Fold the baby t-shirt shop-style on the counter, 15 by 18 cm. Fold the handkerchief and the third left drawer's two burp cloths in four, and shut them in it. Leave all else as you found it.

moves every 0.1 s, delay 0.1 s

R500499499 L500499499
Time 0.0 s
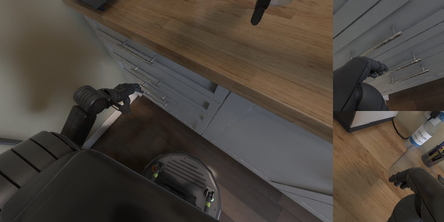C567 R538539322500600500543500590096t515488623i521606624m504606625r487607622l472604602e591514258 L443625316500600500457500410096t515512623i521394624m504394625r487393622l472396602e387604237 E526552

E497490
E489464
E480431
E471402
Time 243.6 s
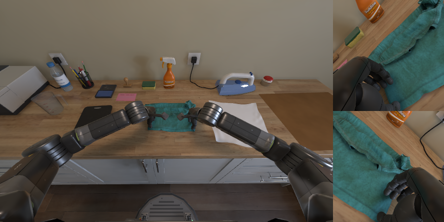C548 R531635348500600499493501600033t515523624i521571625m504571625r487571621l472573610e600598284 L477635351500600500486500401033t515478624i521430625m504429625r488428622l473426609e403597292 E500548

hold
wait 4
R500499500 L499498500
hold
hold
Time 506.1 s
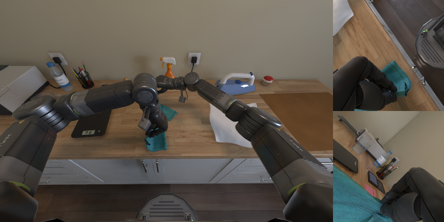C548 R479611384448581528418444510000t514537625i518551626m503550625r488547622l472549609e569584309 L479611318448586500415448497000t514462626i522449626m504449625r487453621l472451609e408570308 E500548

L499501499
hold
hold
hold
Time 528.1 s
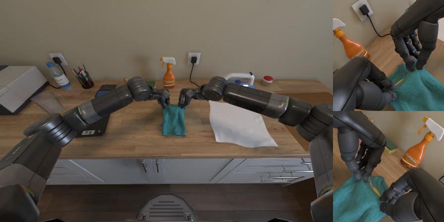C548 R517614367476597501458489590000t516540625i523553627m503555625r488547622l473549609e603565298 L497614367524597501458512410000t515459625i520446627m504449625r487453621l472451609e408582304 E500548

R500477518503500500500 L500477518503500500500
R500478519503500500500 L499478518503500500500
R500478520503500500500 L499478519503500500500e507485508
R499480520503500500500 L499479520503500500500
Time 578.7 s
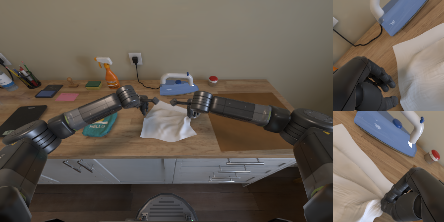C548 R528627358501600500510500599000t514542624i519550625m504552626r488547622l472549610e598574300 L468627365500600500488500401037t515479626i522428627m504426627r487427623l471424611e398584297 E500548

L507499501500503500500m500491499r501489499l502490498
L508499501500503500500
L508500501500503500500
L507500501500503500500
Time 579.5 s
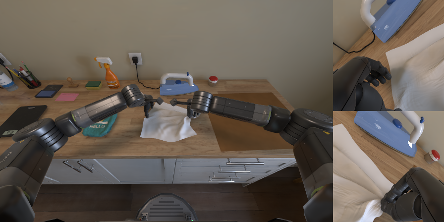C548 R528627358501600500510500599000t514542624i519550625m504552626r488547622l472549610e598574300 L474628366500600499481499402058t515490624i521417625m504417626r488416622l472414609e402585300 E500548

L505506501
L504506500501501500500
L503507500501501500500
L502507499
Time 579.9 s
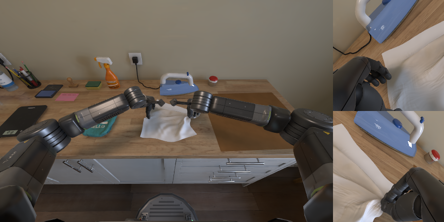C548 R528627358501600500510500599000t514542624i519550625m504552626r488547622l472549610e598574300 L475631367500600500479500402058t515490624i521417625m504417626r488416622l472414609e403586300 E500548

L501506499e501500501
L500505499
L500503499
L500502499
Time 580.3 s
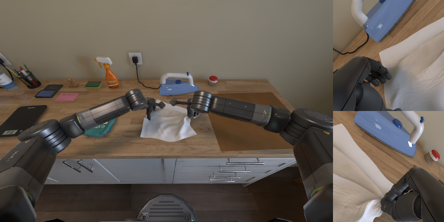C548 R528627358501600500510500599000t514542624i519550625m504552626r488547622l472549610e598574300 L476634367500600500479500402058t515490624i521417625m504417626r488416622l472414609e403586300 E500548

hold
hold
hold
L500500499
L500505499
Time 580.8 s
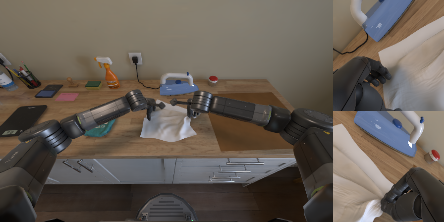C548 R528627358501600500510500599000t514542624i519550625m504552626r488547622l472549610e598574300 L476634367500600500479500402058t515490624i521417625m504417626r488416622l472414609e404587300 E500548

L500509499
L500511499
L500509499
L500506499
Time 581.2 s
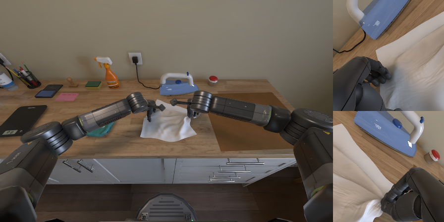C548 R528627358501600500510500599000t514542624i519550625m504552626r488547622l472549610e598574300 L476638367500600500479500402058t515490624i521417625m504418625r488416622l472414609e404589299 E500548

L499504499m500499500
hold
Lm500498500
Lt500499500
L499502498
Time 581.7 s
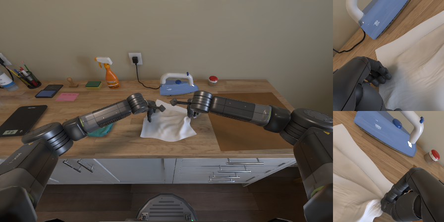C548 R528627359501600500510500599000t514542624i519550625m504552626r488547622l472549610e597574300 L476639367500600501479501402058t515490624i521417625m504417625r488416622l472414609e404589299 E500548

Li501499500m500498501
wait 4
Lt500494500i500505500m500504500r500505500l500506500
Lt500495500m500505500
L499503499t500495500i500505500r500505499l500506500
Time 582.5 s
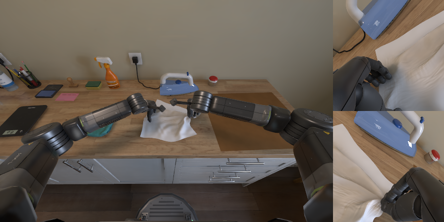C548 R528627358501600500510500599000t514542624i519550625m504552626r488547622l472549610e597574300 L476638367500600501479501402053t515488624i521420625m504419625r488420622l472419609e404589299 E500548

Lt500495500i500505500m500505500r500505499l500506500
L499502498i500505500m500505500r500505500l500506500
L499502498i500505500r500505500l500506500
Lt500496500i500505500m500504500r500505500l500506500
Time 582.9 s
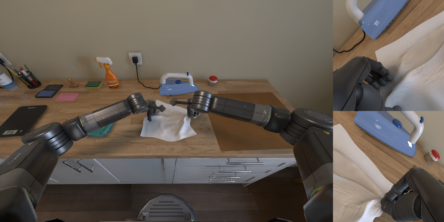C548 R528627358501600500510500599000t514542624i519550625m504552626r488547622l472549610e597574300 L476638367500600501479501402045t515484624i521424625m504425625r488426622l472426609e404589299 E500548

Lt500495500i500505500m500504500r500505500l500505500
Li500505500m500504500r500505500l500505500
Lt501495500i500505500m500504500r500505500l500505500
Lt501495500i500505500m500504500r500505500l500505500
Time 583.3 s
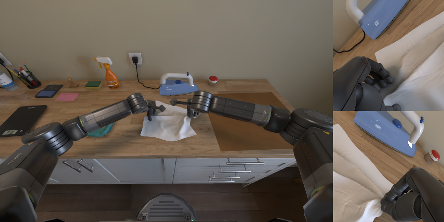C548 R528627358501600500510500599000t514542624i519550625m504552626r488547622l472549610e597574300 L476638367500600500479500402037t514481624i521430625m504430625r488432621l472433609e404589299 E500548

Lt501494500i500505500m500504500r500505500l500505500
L499503499t500494500i500505500m500504500r500505500l500505500
Lt500494500i500505500m500504500r500505500l500505500
L499502499t500493500i500505500m500504500r500505500l500505500
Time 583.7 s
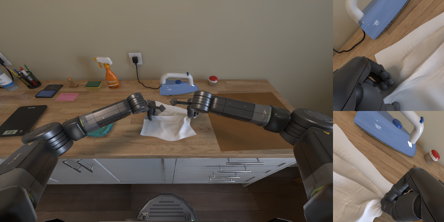C548 R528627358501600500510500599000t514542624i519550625m504552626r488547622l472549610e598574300 L476638367500600500479500402027t514477625i521435625m504435625r488438622l472439609e404589299 E500548

Lt501493499i500505500m500504500r500505500l501505500
Lt501492499i500505500m500504500r500505500l501505500
Lt500493499i500505500m500504500r500505500l500505500
Lt500495500i500505500m500504500r500505500l500505500
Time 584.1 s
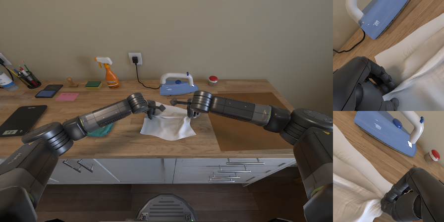C548 R528627358501600500510500599000t514542624i519550625m504552626r488547622l472549610e597574300 L476638367500600500479500402014t515469624i521442625m504440625r488444622l472446609e404589299 E500548

Lt500496500i500505500m500504500r500505500l500505500
Lt500496500i500505500m500504500r500505500l500504500
Lt500496500i500505500m500504500r500505500
L499503498t500496500i500505499m500504500r500504500
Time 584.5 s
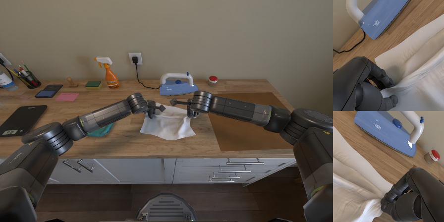C548 R528627358501600500510500599000t514542624i519550625m504552626r488547622l472549610e598574300 L476638367500600501479501402004t515465624i521447626m504445625r488451622l472451609e404589299 E500548

Lt500495500i500505499m500505500
Lt500494500i499505499m500505500
Lt500499500m500505500
L499503498t500497499i499504499
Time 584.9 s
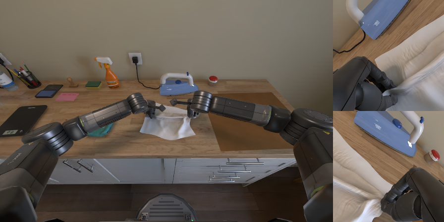C548 R528627358501600500510500599000t514542624i519550625m504552626r488547622l472549610e597574300 L476638367500600501479501402001t515465626i521449626m504448626r488453622l472451609e404589299 E500548

Lt501487496i499506498m500504498
Lt502479493i499510496m501505497
L498502498t503473489i499513494m501506496
Lt503473490
hold
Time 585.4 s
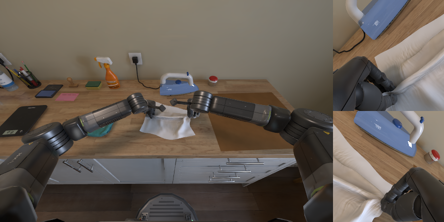C548 R528627358501600500510500599000t514542624i519550625m504552626r488547622l472549610e598574300 L476638367500600500479500402000t515462624i523450625m504450625r488453622l472451609e404589299 E500548

L499502499t503477491
Li496512495
hold
hold
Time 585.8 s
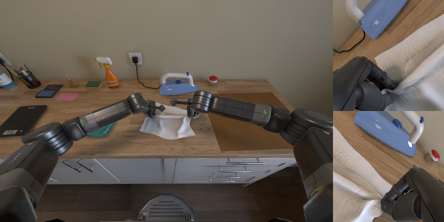C548 R528627358501600500510500599000t514542624i519550625m504552626r488547622l472549610e597574300 L476639367500600500479500402000t514460624i524451625m504449625r488453622l472451609e404589299 E500548

hold
L499503499
hold
hold
L499502498
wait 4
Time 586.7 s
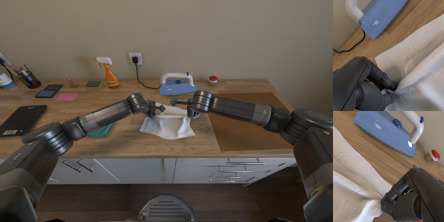C548 R528627358501600500510500599000t514542624i519550625m504552626r488547622l472549610e597574300 L476639367500600500479500402000t513460624i524451625m504449625r488453622l472451609e404589299 E500548

L499503499
hold
hold
hold
L499502498
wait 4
R500496500500499500500 L499498499
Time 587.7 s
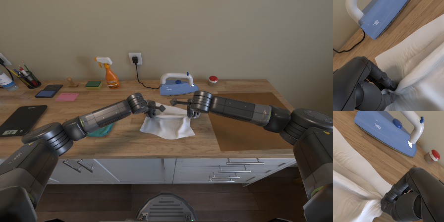C548 R528627358501600500510500599000t514542624i519550625m504552626r488547622l472549610e597574300 L476639367500600500479500402000t513460624i524451625m504449625r488453622l472451609e404589299 E500548

R500493502 L498493498499499500500
R499488504500498501500 L497486499499498500500
R499485505501498501500e501490502 L497479499500498500500
R500482506502498500500 L497475499500497500500
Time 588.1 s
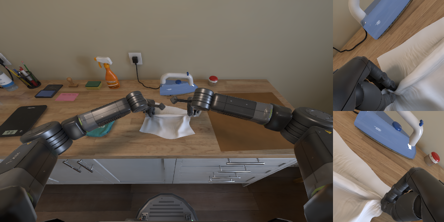C548 R528624359500600500508500600000t514542624i519549625m504552626r488547622l472549610e598573300 L475635367500600499481499402000t513459624i524451625m504449625r488453622l472451609e404588299 E500548

R500481506502498500500 L497473498500497500500
R500480506501498500500 L496473499501497500500
R500480507501498500500 L495472500502497500500
R499480506502498500500 L494472501502497500500
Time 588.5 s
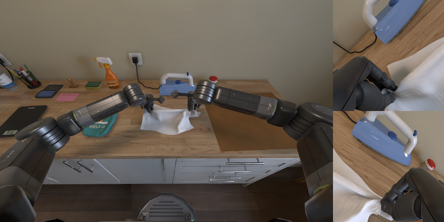C548 R528616363500600502505498600000t514542624i519549625m504552626r488547622l472549610e598569301 L474624367500600501485501401000t514459624i524451625m504449625r488453622l472451609e402584300 E500548

R499480506503498500500 L494472501502497500500
R499480505503498500500 L495473501502497499500
R500480505503498499500 L497473501502498499500e497487504
R500480505503498500500 L497473502503498500500
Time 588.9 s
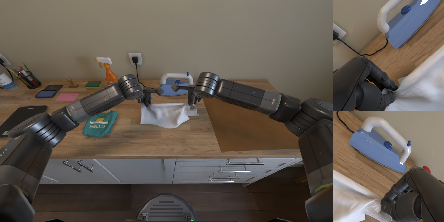C548 R528609366500600506502494600000t514542624i519549625m504552626r488547622l472549610e598566302 L472613368501600503489504401000t514459624i524451625m504449625r488453622l472451609e401579301 E500548

R500480505503497500500 L498472502504498500500
R500481504502497500500 L498474502
R500482503502498500500e501490501 L498477503503499500500
R500486502502498500500 L499482502502499500500i495512495
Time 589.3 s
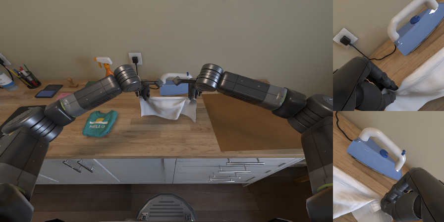C548 R527601368500600509499491600000t514542624i519549625m504552626r488547622l472549610e598562302 L471603369501600508491508401000t514459624i525451625m504449625r488453622l472451609e401575303 E500548

R500490502 L500487501502499500500
L500492500
R500497500
Li499514494
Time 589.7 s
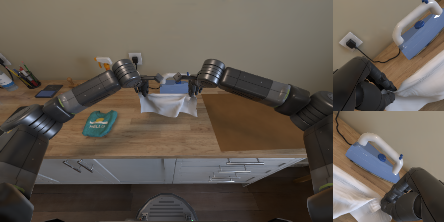C548 R527599369499600510497490599000t514542624i519549625m504552626r488547622l472549610e599561302 L471600370501600510492510401000t512459624i521450626m504449625r488453622l472451609e401574304 E500548

hold
L499499499
Li495512495
hold
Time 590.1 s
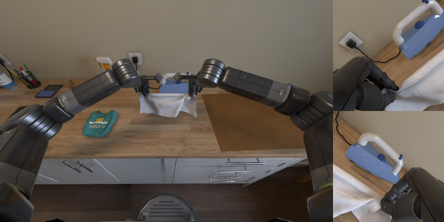C548 R527599369500600510497490599000t514542624i519549625m504552626r488547622l472549610e599561302 L471600370501600509492510401000t514459624i525451625m504449625r488453622l472451609e401574303 E500548

hold
L499499499
hold
hold
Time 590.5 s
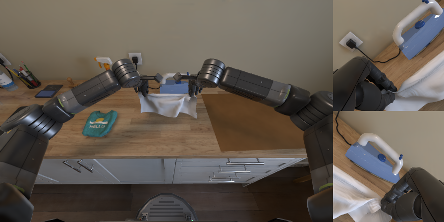C548 R527599369499600510497490599000t514542624i519549625m504552626r488547622l472549610e599561302 L471600370501600509492509401000t512459624i522450626m504448625r488453622l472451609e401574303 E500548

hold
hold
hold
hold
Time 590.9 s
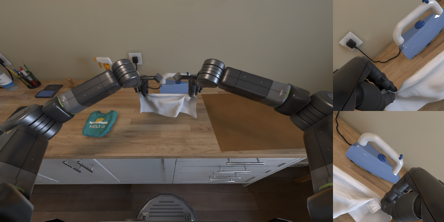C548 R527599369499600510497490599000t514542624i519549625m504552626r488547622l472549610e599561302 L471600370501600509492509401000t512459624i522450626m504448625r488453622l472451609e401574303 E500548

hold
hold
hold
hold
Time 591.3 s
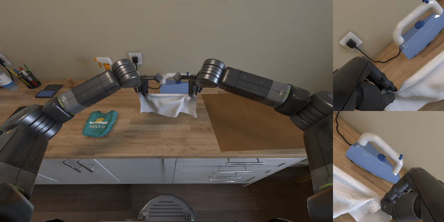C548 R527599369499600510497490599000t514542624i519549625m504552626r488547622l472549610e599561302 L471600370501600509492509401000t512459624i522450626m504448625r488453622l472451609e401574303 E500548

hold
hold
hold
R501498494 L500498495
R501498490 L500497490
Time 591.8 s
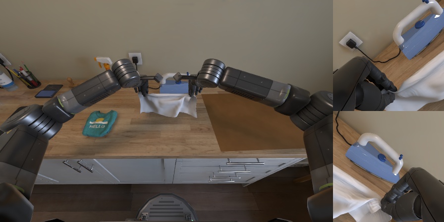C548 R527599369499600510497490599000t514542624i519549625m504552626r488547622l472549610e599561302 L471600370501600509492509401000t512459624i522450626m504448625r488453622l472451609e401574303 E500548

R500497484499499499500 L500496483499500500500
R500497479498499499500 L499496479498500500500
R500497476497499500500 L499496475497500500500
R500498474497499500500 L500496473
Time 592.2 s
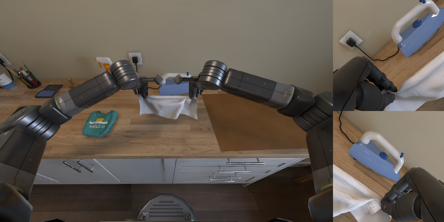C548 R527598362500600508496492600000t514542624i519549625m504552626r488547622l472549610e601561300 L471599363501600508492508401000t512459624i522450626m504448625r488453622l472451609e399574302 E500548

R500498472497498500500 L500496472497500500500e494497497
R500498472497498499500 L500497472497500500500t505480492e494497497
R500499472496499499500 L500498472496500501500
R500499473494500499500e503496498 L500500471495500501500
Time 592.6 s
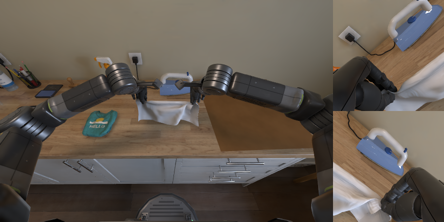C548 R527598351500600504494496600000t514542624i519549625m504552626r488547622l472549610e604561299 L471598353501600504492504400000t512459624i522450626m504448625r488453622l472451609e396573301 E500548

R500500473493500500500e502496498 L499500472494500501500
R500501473493500500500e502497498 L499500472493500500500
R500502475494500499500e502497499 L500501474493500500500
R500501478495500499500 L500501477494500500500
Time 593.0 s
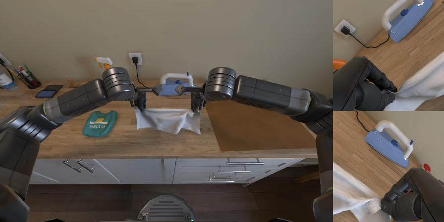C548 R527599341500600495494505600000t514542624i519549625m504552626r488547622l472549610e605560298 L471599341500600496492496400000t512458624i522450626m504448626r488453622l472451609e395574300 E500548

R500501482496500499500 L500501482495500501500
R500500487497500500500 L499501487
R500500493 L500500493
R500500497499500500500 L499500496499500500500
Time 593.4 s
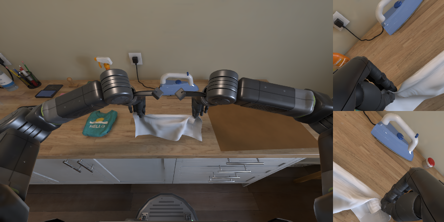C548 R527599334501600491494509599000t514542624i519549625m504552626r488547622l472549610e605559297 L471599335499600491493491401000t512458624i522450626m504448626r488453622l472451609e395574300 E500548

hold
R500499499 L499499499
hold
hold
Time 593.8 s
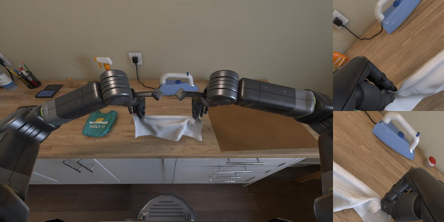C548 R527599334501599490494510599000t514542624i519549625m504552626r488547622l472549610e605559297 L471599335499599490493490401000t512458624i522450626m504448626r488453622l472451609e395574300 E500548

hold
L500499499
hold
R500501499499500500500 L500500500499500500500
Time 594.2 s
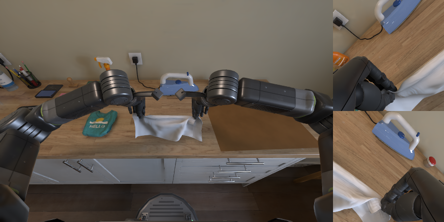C548 R527599334501599490494510599000t514542624i519549625m504552626r488547622l472549610e605559297 L471599335499599490493490401000t512458624i522450626m504448626r488453622l472451609e396574300 E500548

R500503500498500500500 L500503501498501500500
R500507502496500500500 L500507502496501500500
R500510504494500500500 L500510504494500500500
R500513507493500499500 L500513507493500500500
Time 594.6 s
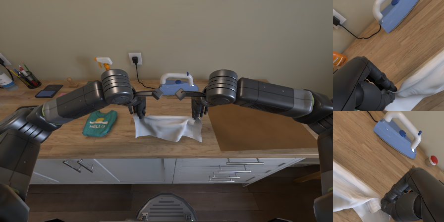C548 R527601335501599486494514599000t514542624i519549625m504552626r488547622l472549610e605560298 L471601335499599486492486401000t512458624i522450626m504448626r488453622l472451609e396575300 E500548

R500515510492500499500 L501516510493500501500
R500517512492500499500 L500517513493500501500
R500517515493500500500 L500517515493500501500
R500517516494500500500 L500516516494500500500
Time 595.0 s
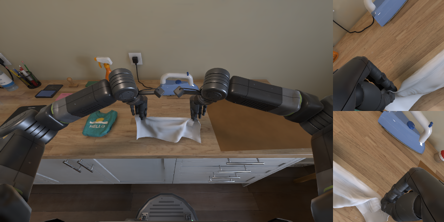C548 R527608339502597475494525597000t514542624i519549625m504552626r488547622l472549610e602563300 L471608340498597476493475403000t512458624i522450626m504448626r488453622l472451609e399577301 E500548

R500517517495500500500 L500516517494501500500
R500516517495500499500 L500516517494500500500
R500515518495500499500 L500516518495500500500
R500515518494500500500 L500515518495500501500
